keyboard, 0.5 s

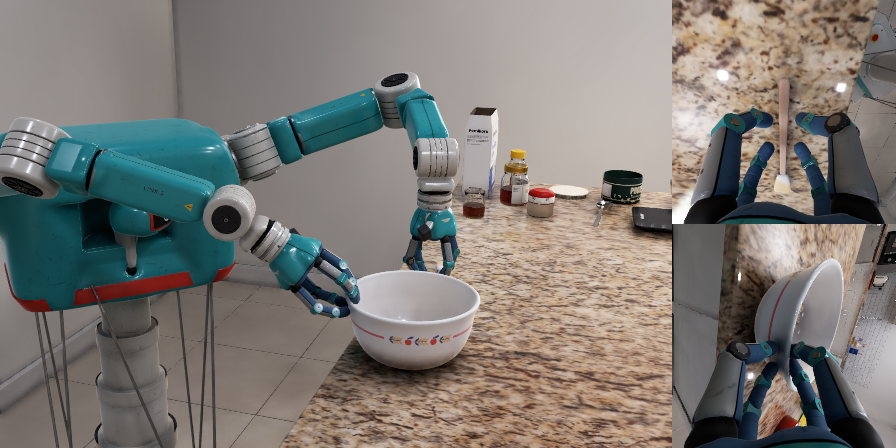R 18 444 1033, 79 62 -1, 43 -56 -71, 17, tips 0 -18 123, 12 0 124, 0 12 124, -19 0 124. L 173 500 1276, 0 100 0, -88 0 -47, 37, tips 0 26 123, 25 0 122, 0 -25 122, -26 0 122. Camera 536, 0 30 95, 100 0 0

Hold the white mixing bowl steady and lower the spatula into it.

R> x17 thumb 0 4 -2 index -4 0 -3 middle 0 -7 -4 ring 8 0 -3 L> d2 f9 s2 e1 x3 thumb 0 1 1 index 3 0 2 middle 0 -4 2 ring -3 0 2
